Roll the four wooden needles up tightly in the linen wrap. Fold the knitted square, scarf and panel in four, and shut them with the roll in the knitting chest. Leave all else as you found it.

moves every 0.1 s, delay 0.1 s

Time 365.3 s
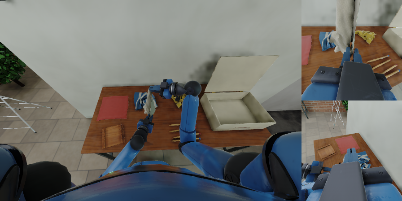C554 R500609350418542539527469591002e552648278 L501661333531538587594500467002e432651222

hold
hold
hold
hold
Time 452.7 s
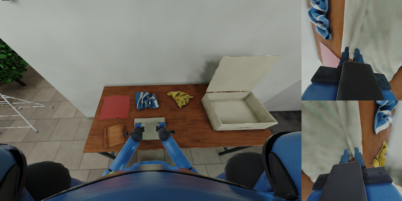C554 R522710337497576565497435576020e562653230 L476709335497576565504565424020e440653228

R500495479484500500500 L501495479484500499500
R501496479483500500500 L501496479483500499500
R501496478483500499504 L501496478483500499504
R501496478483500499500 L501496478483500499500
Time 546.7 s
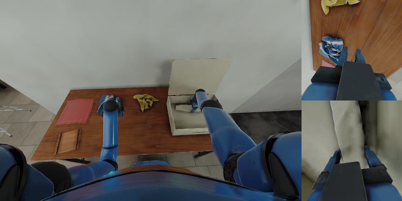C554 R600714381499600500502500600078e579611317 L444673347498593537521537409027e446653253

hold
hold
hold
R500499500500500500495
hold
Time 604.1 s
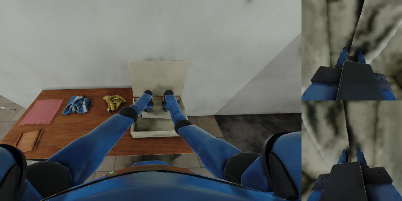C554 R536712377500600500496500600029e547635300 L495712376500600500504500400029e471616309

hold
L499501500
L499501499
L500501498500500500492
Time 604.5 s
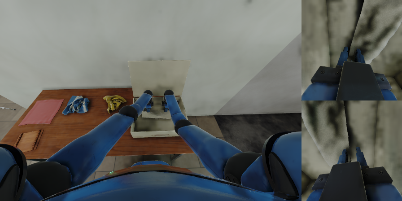C554 R536712377500600500496500600029e547635300 L495712376500600500504500400026e471616310

L500502497
L500501498501500500496
L500501498
L500501498500500500496
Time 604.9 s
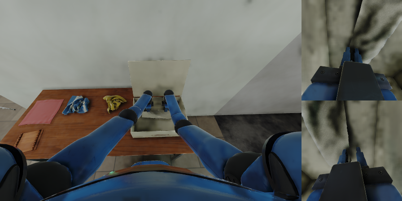C554 R536712377500600499496501600029e547635300 L495712374500600500504500400014e470621306

L500501498
L500501497
L500502497
L500502498500500500490
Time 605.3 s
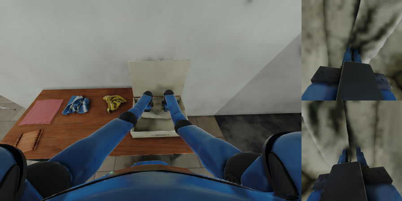C554 R536712377500600499496501600029e547635300 L495712374500600500504500400010e470622305

L501501498
L501501497
L500502497
L500502497
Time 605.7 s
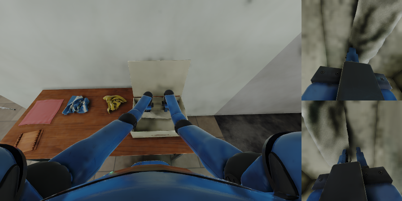C554 R536712377500600499496501600029e547635300 L495713373500600500504500400000e470624303

L500502498
L500503499
L500503500
L500502500
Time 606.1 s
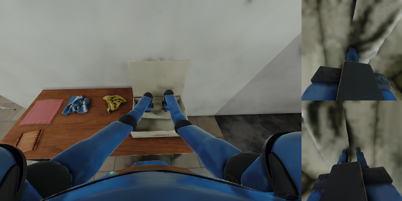C554 R536712377500600499496501600029e547635300 L495714372500600500504500400000e470624303

L500501500
hold
hold
hold
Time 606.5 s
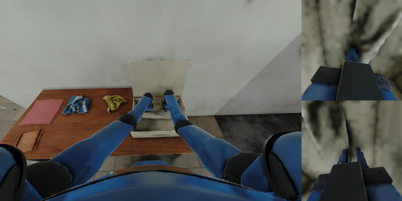C554 R536712377500600499496501600029e547635300 L495715372500600500504500400000e470624303

hold
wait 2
R500499500 L500499500
R500497500 L500497500
R500495500 L500496500
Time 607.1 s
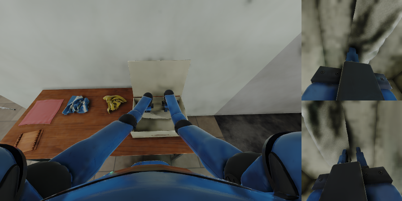C554 R536711377500600500496500600029e547635300 L495714372500600500504500400000e470624302

R500493499 L500494500
R499492497 L500493499
R498493494500500500503 L500493499
R497496493 L500493500
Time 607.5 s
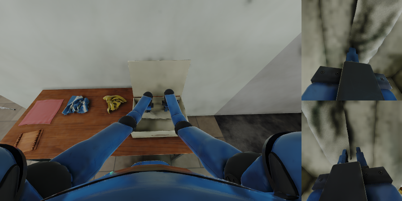C554 R536708375500600500496500600029e547637297 L495711372500600500504500400000e469626301

R497499492 L500494500
R498500494 L500496500
R499500496 L500497500
hold
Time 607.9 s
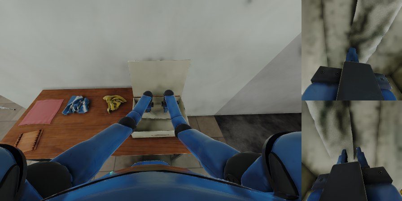C554 R535708373500600500496500600032e547639295 L495709372500600500504500400000e469627300

hold
hold
R501496498500503500497 L499495498500497500510
R503491496500507500495 L497489497500493500500
R505487494500510500500 L495485495500490500500
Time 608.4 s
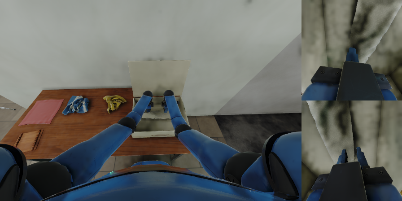C554 R535708372500600500498500600032e547639294 L495709371500600500505500400000e468628299

R506485493500513500500 L494483493500487500512
R505489494500515500500 L496487495500484500500
R502494497500516500500 L497494497500483500500
R501498499500517500500 L499498499500482500500
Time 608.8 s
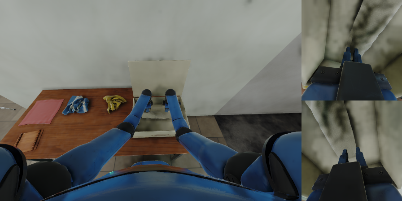C554 R538702370500600500520500598027e548641291 L493702370500600500528500404012e466633295

R501500500500517500500 L499500500499482500503
R501500500500517500500 L499500500499482500500
R500500499500517500500 L499500500500482500500
R500500499500517500500 L500500499500483500500
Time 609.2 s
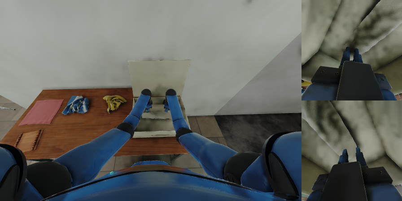C554 R538702370500600500545500589027e548642290 L492702369500600500553500415015e466633294

R501500499500517500500 L500499499500483500504
R501499500500518500500 L500499499500482500500
R500500500500518500500 L499500500500482500500
R500500500500517500500 L499500500500483500500
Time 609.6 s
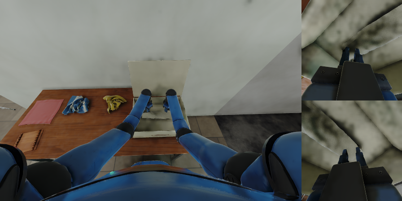C554 R538702370500600500567500574027e548642290 L492702369500600500574500433019e466633294

R501500499500517500500 L499500500500483500504
R501499499500517500500 L500500499500482500500
R500499499500517500500 L500500499500482500500
R500500500500517500500 L500499499500483500500
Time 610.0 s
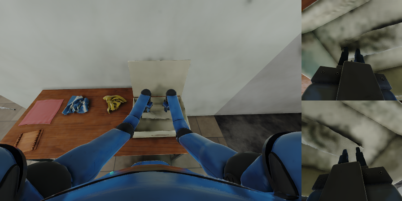C554 R538702369500600500584500554027e548642290 L492702369500600500589500455023e466633294

R501500500500517500500 L499500500500483500503
R501500500500517500500 L500501501500482500500
R499500499500517500500 L501502503500482500500
R496503500500517500500 L502506507500483500500
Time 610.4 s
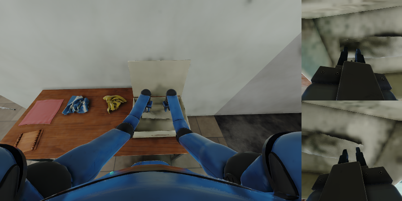C554 R539702369500600500595500530027e548642290 L492702369500600500598500481026e466633295

R493505502500516500500 L503511511500483500500
R492509503500514500500 L503516510501487500500
R493513502500511500500 L502520506501493500500
R496513501500507500500 L501519502500497500500
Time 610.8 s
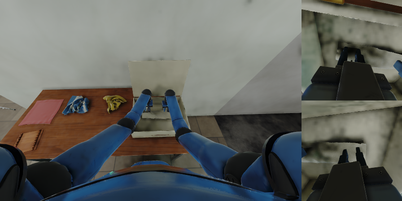C554 R536704370500600500600500510027e547641291 L493707373500600500600500501026e467628300

R499511500 L500513500
R500506500 L500507500
R500502500 L500502500
hold
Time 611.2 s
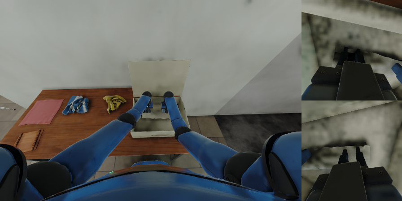C554 R535709370500600500600500503027e547640292 L493713373500600500600500504026e469623304

hold
hold
hold
R500501499 L500501499
L500502499
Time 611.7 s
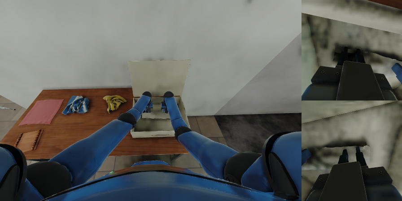C554 R535710370500600500600500503027e547640292 L493713373500600500600500504026e469623304

L500502500
R500501500 L500502500
L500502500
L500503500
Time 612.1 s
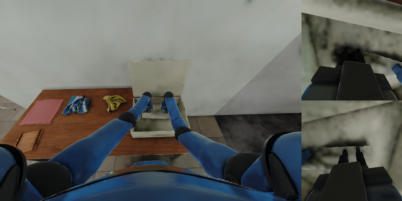C554 R535710370500600500600500503027e547640292 L493715373500600500600500504026e469622305

R500500500 L500503500
R500501500 L500503500
R500501500 L500503500
R500501500
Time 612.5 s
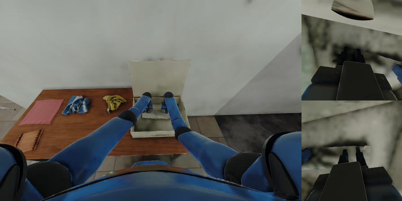C554 R535711370500600500600500503027e547640292 L493716374500600500600500504026e470619308

hold
R500501501
R500501501
hold
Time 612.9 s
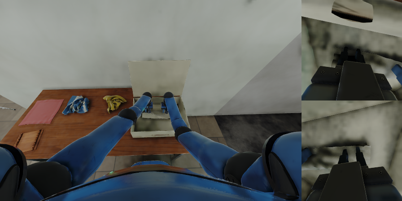C554 R535711370500600500600500503027e547640292 L493715374500600500600500504026e470618308

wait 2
R500501500
hold
R500502500
R500502501500500500497 L499504499
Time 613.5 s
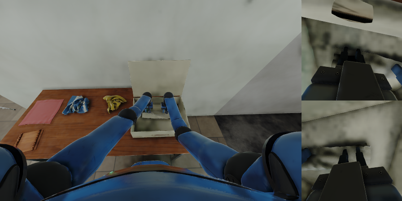C554 R535711370500600500600500503027e547640292 L493715374500600500600500504026e470618308

hold
R500501501500500500494 L499503498500500500495
R500502500
R500502500
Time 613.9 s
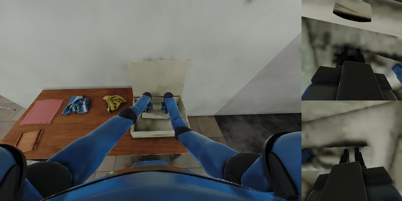C554 R535712370500600500600500503021e547640292 L493715374500600500600500504026e470620307

R500502500
hold
R500503500
R500503500500500500496 L500504499500500500496
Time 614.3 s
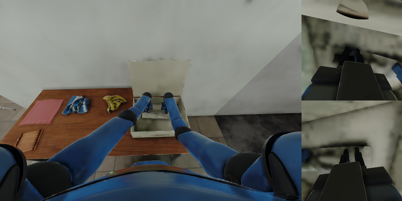C554 R535712371500600500600500503021e547640293 L493715374500600500600500504021e470620307

hold
hold
R500503500499500500500 L499503499499500500500
hold
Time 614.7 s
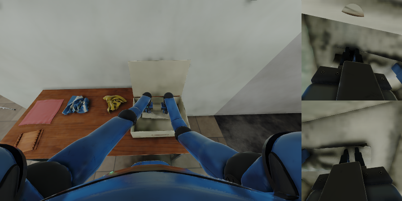C554 R535712371500600501600500503018e547640293 L493715374500600501600500504018e470619308

R501503500
R501503500500500500496 L499503499500500500496
R501504500
L499504499
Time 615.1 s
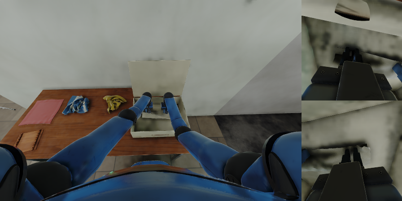C554 R535712371500600501600500504014e547640293 L493715374500600500600500504017e470619307

hold
hold
hold
R501504500499500499496 L499503499499500500496
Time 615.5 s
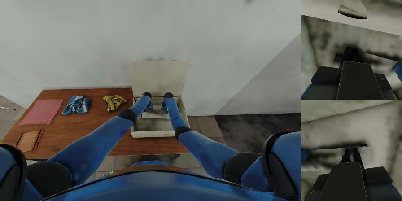C554 R535712371500600501600500504014e547640293 L493716374500600501600500504014e470619308

hold
R501505500500500500496 L499504499
R501504499500500500500
R502504499499500500497 L499504498500500501497
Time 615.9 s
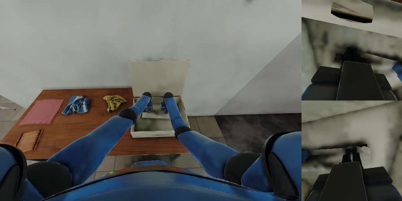C554 R535712371500600501600500504011e547640293 L493716374501600500600499504011e470618309

R502504500499500499497
R502504499
R502504499
hold
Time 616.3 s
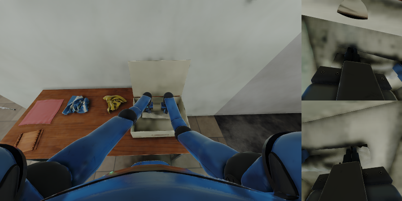C554 R535712371500600500600500504007e547640293 L494715374500600500600500504006e470619308

hold
R502503499
hold
hold
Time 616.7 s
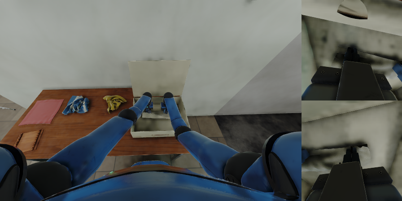C554 R535712371500600500600500504007e547640293 L494715374500600500600500504006e470619308

hold
hold
L498503499
hold
L498504498
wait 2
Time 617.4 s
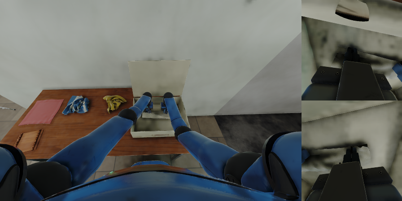C554 R534712371500600500600500504007e547640293 L494715374500600500600500504006e470619308

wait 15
L498503498
hold
L498504499
hold
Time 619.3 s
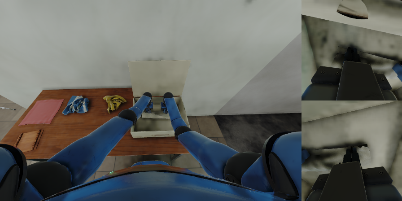C554 R535712371500600500600500504007e547640293 L494715374500600500600500504006e470618308

hold
L497503498
hold
hold
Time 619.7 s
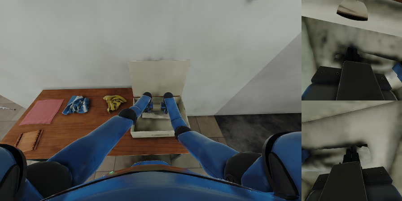C554 R534712371500600500600500504007e547640293 L494715374500600500600500504006e470619307

L498504498
hold
hold
hold
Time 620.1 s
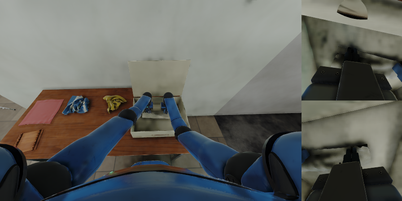C554 R535712371500600500600500504007e547640293 L494715374500600500600500504006e470619308

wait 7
R502504499
hold
hold
hold
R503503499
hold
R502504499
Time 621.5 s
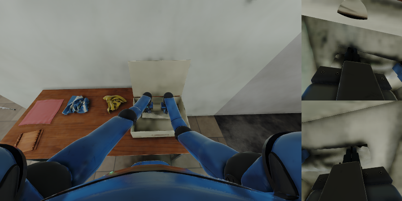C554 R535712371500600500600500504007e547640293 L494715374500600500600500504006e470619308

hold
hold
hold
R502503499
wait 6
R503502499 L497502498
R503500499 L497499497
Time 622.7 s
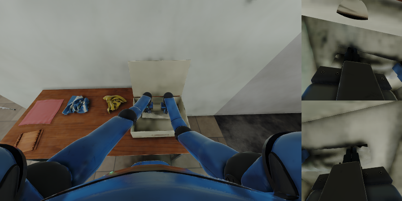C554 R535712371500600500600500504007e547640293 L494715374500600500600500504006e470620307

R503497498 L497496497
R502495497 L497492496500500500495
R501492497500500500495 L499489496
R501491497 L499488496
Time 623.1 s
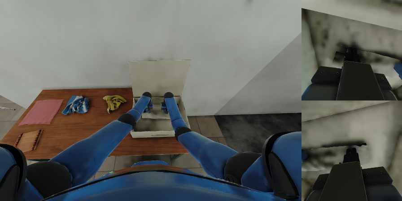C554 R535710369500600500600500504006e547641291 L493713372500600500600500504005e468627300

R501491498 L499488496
R500492498 L499489496
R500495498 L500493498
hold
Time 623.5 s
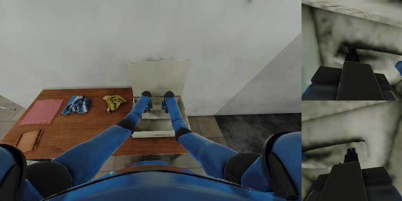C554 R535707369500600500600500504000e547642290 L492708371500600500600500504002e467630297

hold
R500500500500500500528
hold
hold
hold
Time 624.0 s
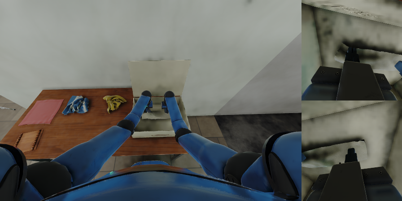C554 R535707369500600500600500504008e547642290 L492708371500600500600500504002e467630297

hold
hold
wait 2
R500500500
R499503501
